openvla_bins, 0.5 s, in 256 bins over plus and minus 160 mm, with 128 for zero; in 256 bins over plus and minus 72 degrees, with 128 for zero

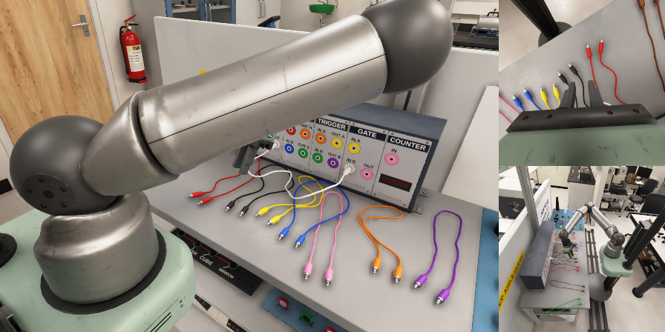R -21 1 733, -34 88 34, -49 -47 74, 24. Base. Camera 1306, 1 -85 -53

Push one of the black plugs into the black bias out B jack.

110 167 120 129 82 100 55 128 128 128
